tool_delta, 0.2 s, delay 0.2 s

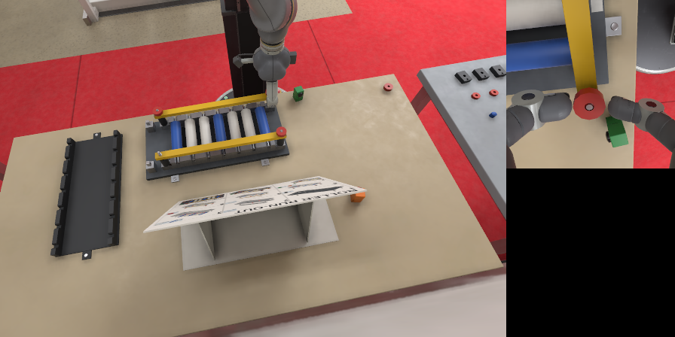R 33 652 584, 0 100 4, -3 -4 100, 32, tips 0 -29 158, 30 124 157, 0 26 160, -30 118 163. Base. Camera 1594, -3 90 44, 100 3 0

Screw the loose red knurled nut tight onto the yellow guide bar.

R500500500501499514493t500503500i500499501m500494499r500506495
